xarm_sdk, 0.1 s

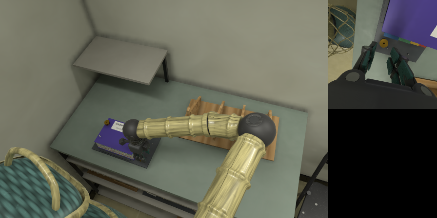R 524 135 81, 0 1 -100, 100 2 0, 38. Base. Camera 91 -293 1213, 51 31 -80, 39 -92 -11
arm.set_servo_cartesian([524.0, 135.2, 80.5, 179.7, -0.4, 90.9])
arm.set_gripper_position(291)
base.move(0.0, 0.0, 0.0)

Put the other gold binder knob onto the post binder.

arm.set_servo_cartesian([523.4, 133.7, 66.4, 179.8, -0.4, 90.8])
